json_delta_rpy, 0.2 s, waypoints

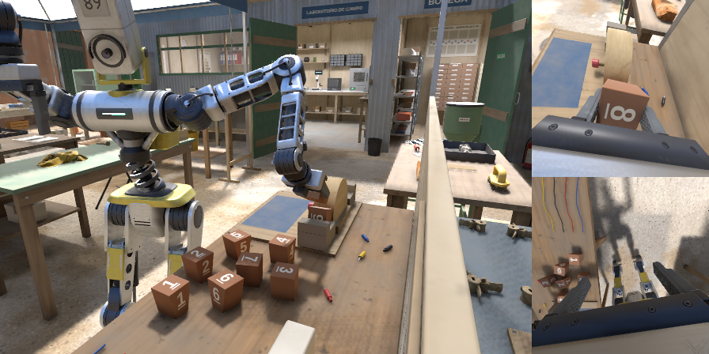R 427 9 409, 0 0 -100, 0 -100 0, 110. L 37 583 171, -73 30 -62, 37 93 0, 58. Base. Camera 979 633 507, -93 -20 -30, -20 98 -1

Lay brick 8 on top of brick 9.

{"right": {"position": {"x": 0.1, "y": -0.2, "z": -0.2}}, "left": {"position": {"x": -37.0, "y": 6.3, "z": -10.8}, "rotation": {"roll": 2.2, "pitch": 5.3, "yaw": 6.6}, "grip": 0.43}}
